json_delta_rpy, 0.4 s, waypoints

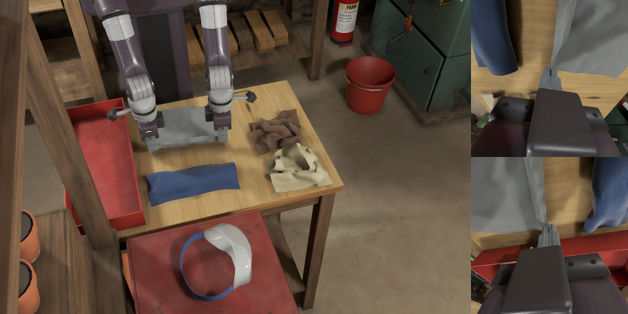R 547 -88 853, -2 0 -100, 100 1 -2, 2. L 564 119 852, -3 0 -100, -99 15 3, 3. Base. Camera 1572 -67 1874, -66 15 -74, 24 97 -3

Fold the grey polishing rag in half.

{"right": {"position": {"x": -38.0, "y": 2.5, "z": 24.2}, "rotation": {"roll": -0.2, "pitch": -0.6, "yaw": -2.4}, "grip": 0.03}, "left": {"position": {"x": -32.8, "y": 4.9, "z": 23.4}, "rotation": {"roll": -0.1, "pitch": -1.1, "yaw": 0.7}}}
